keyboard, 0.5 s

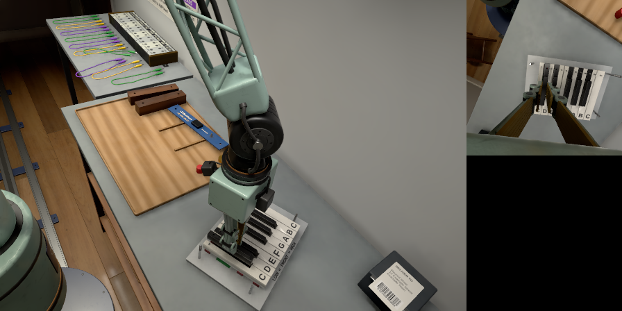R 83 639 388, 3 100 -2, 54 0 84, 12. Base. Camera 732, 9 69 72, 99 -13 0

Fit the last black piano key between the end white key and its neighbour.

> d1 f13 s1 j1 x4
